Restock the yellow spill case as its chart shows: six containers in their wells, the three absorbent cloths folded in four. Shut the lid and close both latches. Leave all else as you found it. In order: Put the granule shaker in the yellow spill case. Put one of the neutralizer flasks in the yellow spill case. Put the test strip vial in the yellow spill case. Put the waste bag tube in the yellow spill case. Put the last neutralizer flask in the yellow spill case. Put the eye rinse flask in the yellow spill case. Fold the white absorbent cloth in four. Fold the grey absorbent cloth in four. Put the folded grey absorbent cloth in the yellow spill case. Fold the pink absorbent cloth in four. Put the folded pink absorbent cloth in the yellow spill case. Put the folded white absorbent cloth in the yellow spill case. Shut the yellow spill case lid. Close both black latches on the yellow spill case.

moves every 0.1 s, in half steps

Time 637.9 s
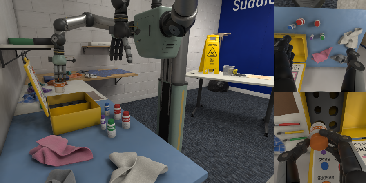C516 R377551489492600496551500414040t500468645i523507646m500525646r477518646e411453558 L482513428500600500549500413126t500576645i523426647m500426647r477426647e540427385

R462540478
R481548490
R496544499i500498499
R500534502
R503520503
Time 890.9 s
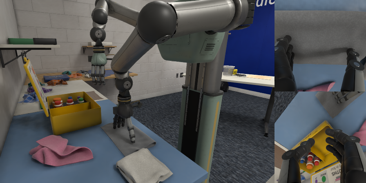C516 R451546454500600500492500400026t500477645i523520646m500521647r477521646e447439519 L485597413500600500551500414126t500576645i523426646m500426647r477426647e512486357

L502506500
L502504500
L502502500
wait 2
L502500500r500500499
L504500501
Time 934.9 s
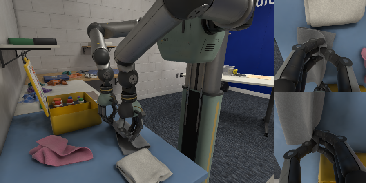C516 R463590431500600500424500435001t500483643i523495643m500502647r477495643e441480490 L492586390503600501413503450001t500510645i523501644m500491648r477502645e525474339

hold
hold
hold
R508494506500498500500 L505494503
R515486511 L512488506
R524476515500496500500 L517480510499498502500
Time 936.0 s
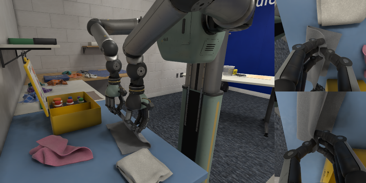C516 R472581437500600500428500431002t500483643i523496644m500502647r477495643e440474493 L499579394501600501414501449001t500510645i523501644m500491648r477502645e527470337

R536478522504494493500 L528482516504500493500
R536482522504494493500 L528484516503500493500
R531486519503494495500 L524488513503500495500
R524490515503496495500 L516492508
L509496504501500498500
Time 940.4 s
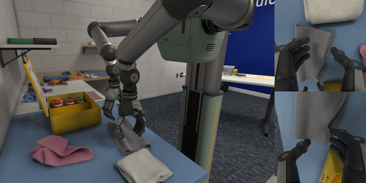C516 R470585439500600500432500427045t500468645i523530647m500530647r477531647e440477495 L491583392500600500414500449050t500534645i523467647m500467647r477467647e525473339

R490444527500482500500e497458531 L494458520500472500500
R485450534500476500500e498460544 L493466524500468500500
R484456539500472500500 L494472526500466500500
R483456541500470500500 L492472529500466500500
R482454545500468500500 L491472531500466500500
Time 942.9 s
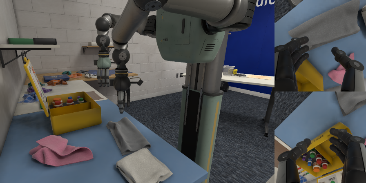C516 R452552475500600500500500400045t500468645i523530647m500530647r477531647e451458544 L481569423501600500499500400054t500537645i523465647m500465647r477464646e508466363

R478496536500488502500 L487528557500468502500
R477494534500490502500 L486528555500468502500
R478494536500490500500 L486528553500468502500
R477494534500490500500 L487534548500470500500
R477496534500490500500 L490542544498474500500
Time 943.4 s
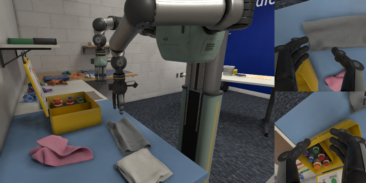C516 R445551485501600500511500401045t500468645i523530647m500530647r477531647e456460553 L476578438500600500529500404054t500537645i523465647m500465647r477464646e502476377

R479496532500490502500 L490548535496478499500e490534554
R484494526502492501500 L492548527496484499500e493530549
R488494519502494500500 L496540519496488501500
R493496512500496500500 L498530511498492500500
R497498507 L499514504
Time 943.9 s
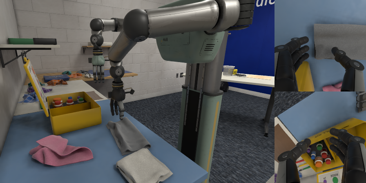C516 R440550491501600500518500402045t500468645i523530647m500530647r477531647e460462559 L474590445502600496543496410054t500537645i523465647m500465647r477464646e501484389

L502502501
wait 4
R504498499
hold
hold
L501504498
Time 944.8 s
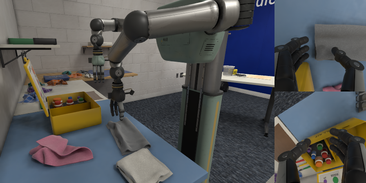C516 R440550492500600500518500402045t500468645i523530647m500530647r477531647e460462559 L474590445502600496543496410054t500537645i523465647m500465647r477464646e501485389

L500510498
L500516498
L501518496
L501520496
L499522496498498500500
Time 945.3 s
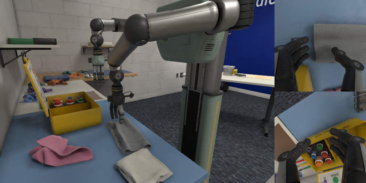C516 R440550492500600500518500402045t500468645i523530647m500530647r477531647e460462559 L473595444502600496543496410054t500537645i523465647m500465647r477464646e501488390

L500518498
R504498499500498500500 L502512500
hold
hold
hold
L502500500
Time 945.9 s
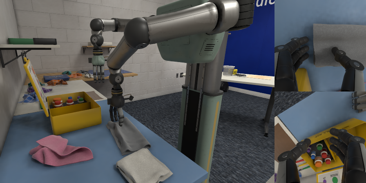C516 R440550492501600500519500402045t500468645i523530647m500530647r477531647e460462559 L473598444502600496544495410054t500537645i523465647m500465647r477464646e501490391

L502502500
L502502500
L504502499
L504504499
Lm500499500
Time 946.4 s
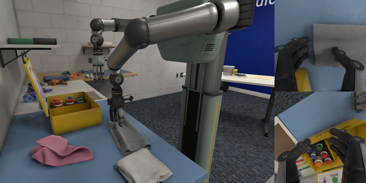C516 R440550492501600500519500402045t500468645i523530647m500530647r477531647e460462559 L473599444502600496544495410054t500537645i523465647m500465647r477464646e501490391

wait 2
Lt500496500i500503500m500503500r500503500
Lt500495500i500505500m500505500r500505500
Lt500495500
L503502497t500494500i500505500m500505500r500505500
Li500505500m500505500r500505500
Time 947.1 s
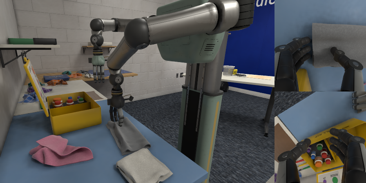C516 R440550492501600500519500402045t500468645i523530647m500530647r477531647e460462559 L473599444502600496544495410047t500534645i523469647m500469647r477469647e501490391

Lt500494500i500505500m500505500r500505500
Lt500494500i500505500m500505500r500505500
Lt500494499i500505500m500505500r500505500
L502504500t500494499i500505500m500505500r500505500
Lt500494500i500505500m500505500r500505500
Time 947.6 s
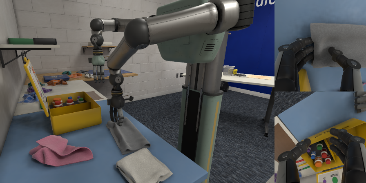C516 R440550492501600500519500402045t500468645i523530647m500530647r477531647e460462559 L473599444502600495544495410034t500528645i523476646m500477647r477476647e501490391

Li500505500m500505500r500505500
Lt500495500i500505500m500505500r500505500
Lt500494500i500505500m500505500r500505500
Lt500499500i500505500m500505500r500505500
Li500505500m500505500r500505500
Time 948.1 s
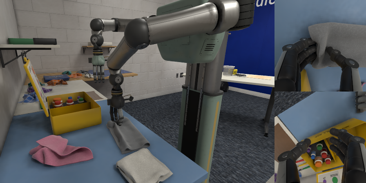C516 R440550492501600500519500402045t500468645i523530647m500530647r477531647e460462559 L473599444502600495544494410023t500524645i523483647m500484647r477483647e501490392

Li500505500m500505500r500505500
Li500505500m500505500r500505500
Li500505500m500505500r500505500
Li500505500m500505500r500505500
Li500505500m500505500r500505500
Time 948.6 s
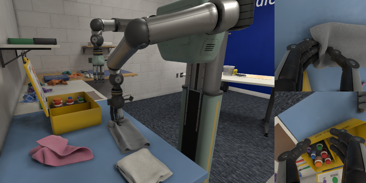C516 R440550492501600500519500402045t500468645i523530647m500530647r477531647e460462559 L473599444502600495544495410017t500525645i523490647m500491647r477490647e501490392

Li500505500m500505500r500505500
Li500505500m500506500r500506500
Li500506500m500506500r500506500
Li500506500r500505500
Lt500491498i500504498m500505498r500504498
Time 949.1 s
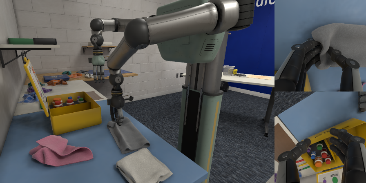C516 R440550492501600500519500402045t500468645i523530647m500530647r477531647e460462559 L473599444502600495544495410011t500525645i523498647m500497648r477498647e501490392

Lt500482494i500507495m500508495r500507495
Lt500476491i500509494m500511493r500510494
Li500507496m500511494
Lt500483493
L504504501i500505498
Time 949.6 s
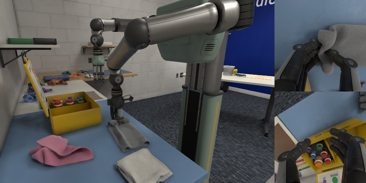C516 R440550492501600500519500402045t500468645i523530647m500530647r477531647e460462559 L473599444502600495544495410004t500517643i523503643m500496647r477505643e501490391

Lm500513494
hold
hold
Lt500484494
hold
hold
hold
hold
Lm500514494
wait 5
L503494497502500501500
L506488492504502501500
L509480488506502501500i500505498
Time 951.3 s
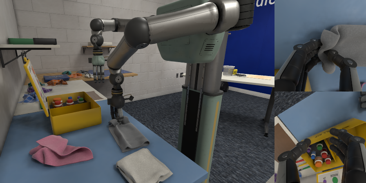C516 R440551492501600500519500402045t500468645i523530647m500530647r477531647e460462559 L473598443501600497543496410003t500516643i523504643m500495648r477505643e501490389

L510470483507502503500t500484493r500504499
L510462479509502504500
L513460476509502504500m500516493
L514460472509500504500r500504498
L515462470512500506500i500505498
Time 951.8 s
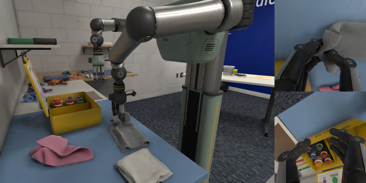C516 R440550492501600500519500402045t500468645i523530647m500530647r477531647e460462559 L476588438498600504542505409003t500516643i523505643m500495648r477506643e504484374

L517466467514500505500t500484493
L518468463514500505500
L520470462514500505500r500504498e533480431
L520472462512500506500e536482434
L518476465512500506500t500484493
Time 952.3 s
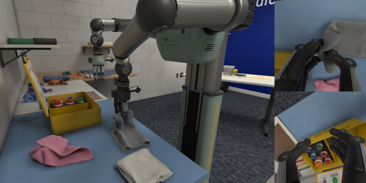C516 R440550492501600500519500402045t500468645i523530647m500530647r477531647e460462559 L480580429493598516541518411003t500516643i523506644m500495648r477506643e512480355

L515478470511500504500
L513484476507502503500
L509488486504500501500
R502498500 L504494493502500501500
L503496497
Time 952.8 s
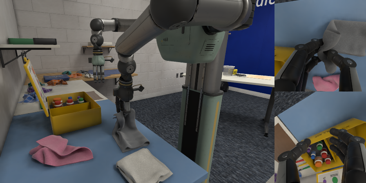C516 R440550492501600500519500402045t500468645i523530647m500530647r477531647e460462559 L482576423490597523540525412003t500515643i523506644m500495648r477506643e519478346

hold
hold
hold
hold
L504502493502500501500
L509504486505500503500
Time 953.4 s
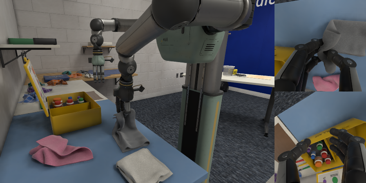C516 R440550492501600500519500402045t500468645i523530647m500530647r477531647e460462559 L483576422490597524540526412003t500515643i523506644m500495648r477506643e520479345

L515504478509500504500
L518506471512500506500
L521510466514498505500
L524512462516498507500
L524514462516500508500e571516451
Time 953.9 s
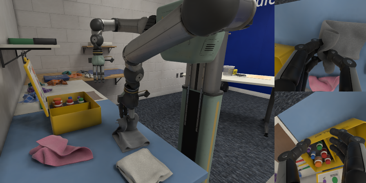C516 R440550491501600500519500402045t500468645i523530647m500530647r477531647e460462559 L487579414484592535539538416003t500515643i523505644m500494649r477506643e534483332

L524518462516500508500
L521522466514500505500
L519530469509500504500
L516530472509500504500
L516532474509500504500
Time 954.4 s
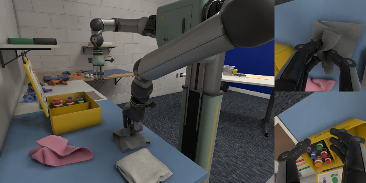C516 R440550492501600500519500402045t500468645i523530647m500530647r477531647e460462559 L492586406480587544537549421003t500515643i523505644m500494649r477506644e549488324

L515532476507500504500
L514528480507500504500i500505497
L511520485
L506512490502500501500
L503506495
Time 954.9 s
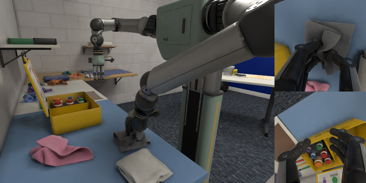C516 R440550491501600500519500402045t500468645i523530647m500530647r477531647e460462559 L494592401478585548535553423003t500515643i523505644m500494649r477506644e557492322

hold
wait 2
Lt500487495i500502499m500514493r500501499
Lt500496498i500490501m500502496r500489501
Lt500506502i500477503m500488498r500476503
Lt500510502i500481502m500486498r500480502
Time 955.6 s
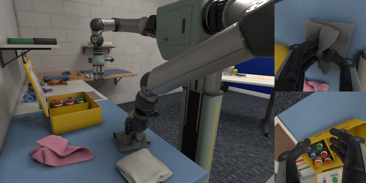C516 R440550491501600500519500402045t500468645i523530647m500530647r477531647e460462559 L494592401478585548535553423010t500516643i523492646m500488647r477492645e557492322

Lt500512503i500480502m500484499r500480502
Lt500507502m500491500
Li500493500m500496500
Lt500501500
hold
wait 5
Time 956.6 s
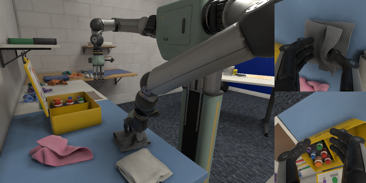C516 R440550491501600500519500402045t500468645i523530647m500530647r477531647e460462559 L494592401478585548535553423030t500525645i523477646m500477647r477477647e557492322

L505498497496500499500
L506498492491500496500
L508498490484500493500
L509498488479500490500e460478512
L512498483474500487500
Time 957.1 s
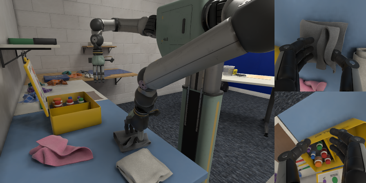C516 R440550491501600500519500402045t500468645i523530647m500530647r477531647e460462559 L495592399482590539538543418030t500525645i523477646m500477647r477477647e552489323

L513498476470500486500
L514498474468500487500
L516496472468500487500
L517494469470500486500
L515490470472500486500
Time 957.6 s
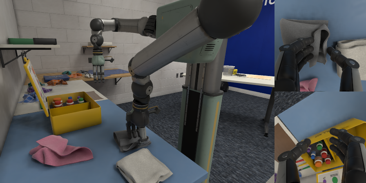C516 R440550491501600500519500402045t500468645i523530647m500530647r477531647e460462559 L499592391494599512542514410030t500525645i523477646m500477647r477477647e539484329

L512482473479500490500
L511474477486500495500
L508468482493500497500
L506466488495500497500e494472501
L500464492498502499500e496470501
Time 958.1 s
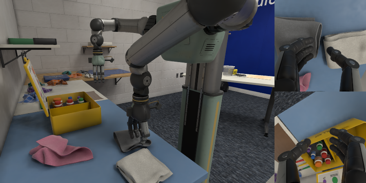C516 R440550491501600500519500402045t500468645i523530647m500530647r477531647e460462559 L502585385500600501542501409030t500525645i523477646m500477647r477477647e535477331

L495464497e498472500
L490464500500504500500
L488464503
L486464503500504500500
L486464503500504500500
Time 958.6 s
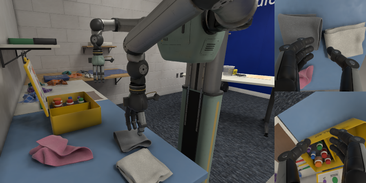C516 R440550492501600500519500402045t500468645i523530647m500530647r477531647e460462559 L498576386500600500539500408030t500525645i523477646m500477647r477477647e534470331

L486464503500504500500
L486466503500504500500
L488470503
L492474502500502500500
L494478501500502500500
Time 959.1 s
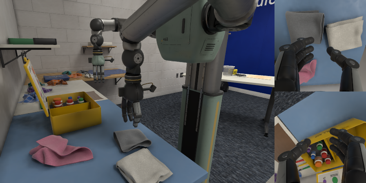C516 R440550492501600500519500402045t500468645i523530647m500530647r477531647e460462559 L495567386500600500536500407030t500525645i523477646m500477647r477477647e533465332

L496484501
L498492500
hold
hold
L504500499
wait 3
L504500499
hold
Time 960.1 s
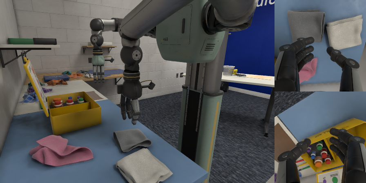C516 R440550491501600500519500402045t500468645i523530647m500530647r477531647e460462559 L494565387500600500536500407030t500525645i523477646m500477647r477477647e533464333

hold
hold
R510500489m500501500 L503498495
R515502478 L504496491
R522504464498498500500 L505492485
R530508452496496499500 L506492480500502500500
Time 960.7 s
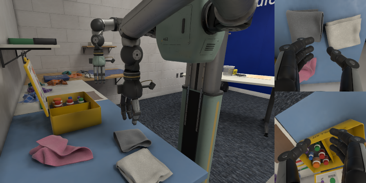C516 R443551487501600499519499402045t500468645i523530647m500531647r477531647e458461556 L494565385500600500536500407030t500525645i523477646m500477647r477477647e534464332

R538510444496494499500 L507490476
R541510437494494499500 L506488474
R542510433494496499500 L506488474
R544512432496496499500e466490442 L506488474
R542512435496494499500e471490437 L506490474e516486490
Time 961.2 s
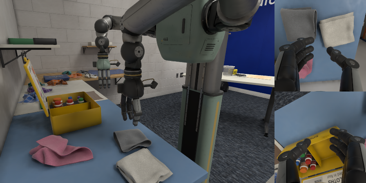C516 R453555470501600495523495403045t500468645i523530647m500531647r477531647e450459542 L495562378500600500535500406030t500525645i523477646m500477647r477477647e540462328

R542510433493494497500e473494438 L506490474
R542510433493494497500 L504488474
R542510435494496499500 L506488474
R542512435494496499500 L506488474
R542514435493494497500 L506488474
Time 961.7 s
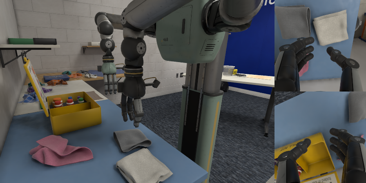C516 R464558452503599490528490405045t500468645i523530647m500531647r477531647e443459524 L496559371500600500535500406030t500525645i523477646m500477647r477477647e545459325

R540520435493494497500e485510427 L504488474
R539526438494494499500 L504488474
R538532442493496497500 L506488474
R534538445491496498500 L507490476e516482496
R531546450491496498500 L505488476e511474502
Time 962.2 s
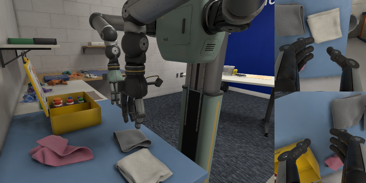C516 R473566435505599485532484407045t500468645i523530647m500531647r477531647e440465506 L497557363500600500535500406030t500525645i523477646m500477647r477477647e551456323

R530550452491496496500 L505486476e514478499
R528552454491496496500 L505488476
R528552454489496498500 L504488474
R527546457491496498500 L505490476
R522540464493496497500 L504490481
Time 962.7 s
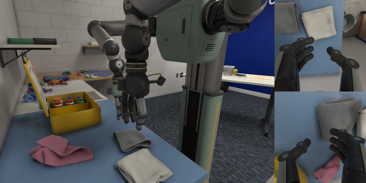C516 R481580422509597478535476410045t500468645i523530647m500531647r477531647e440477494 L498554357500600500535500406030t500525645i523477646m500477647r477477647e556453322

R518530473493496497500 L503492487
R512520483e503514485 L503494493
R506508492 L501496498
R504502499498500500500 L502498500
hold
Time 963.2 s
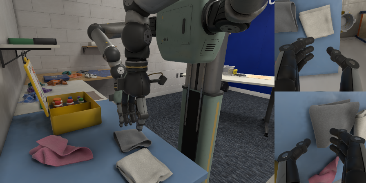C516 R484586417510596475537473411045t500468645i523530647m500531647r477531647e441481491 L498553354500600500535500406030t500525645i523477646m500477647r477477647e557453321

hold
hold
hold
R500498502 L501498504
R499498504 L499496504
hold
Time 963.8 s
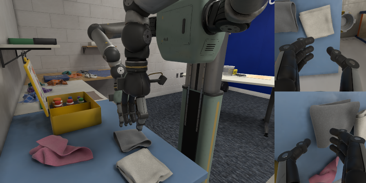C516 R483586417510596475537473411045t500468645i523530647m500531647r477531647e441481491 L498553354500600500535500406030t500525645i523477646m500477647r477477647e557453321

hold
hold
R502504500
R504512499500498500500
R506518501
R508522500500496500500
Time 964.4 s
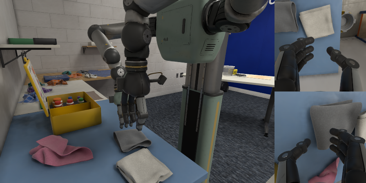C516 R484588417511596475538473411045t500468645i523530647m500531647r477531647e441483491 L498553354500600500535500406030t500525645i523477646m500477647r477477647e557453321

R508526498500496502500
R507526496500496502500
R508526498
R508524500500496500500
R506520501
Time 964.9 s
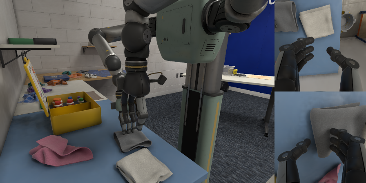C516 R486595416511596476541474413045t500468645i523530647m500531647r477531647e442488488 L498553354500600500535500406030t500525645i523477646m500477647r477477647e557453321

R506514499
R504506499
hold
Rr500500499
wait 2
R500500502
hold
R500502502
